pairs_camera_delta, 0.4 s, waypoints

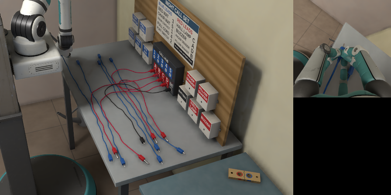R -488 -254 2167, -31 17 94, 95 11 29, 6, tips 0 -9 141, 6 -2 139, 6 8 141, -3 14 143, -11 -9 144. Base. Camera 1201, 5 -80 -60

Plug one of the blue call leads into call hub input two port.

position x=+145 y=-50 z=+17 rotation rx=+1.3 ry=+17.5 rz=+11.6 grip=+8 thumb thumb_x=+0 thumb_y=+18 thumb_z=-13 index index_x=-23 index_y=+7 index_z=-21 middle middle_x=-18 middle_y=-24 middle_z=-25 ring ring_x=+13 ring_y=-28 ring_z=-26 little little_x=+31 little_y=+18 little_z=-30 | base forward=+0 left=+0 turn_left=+0.0
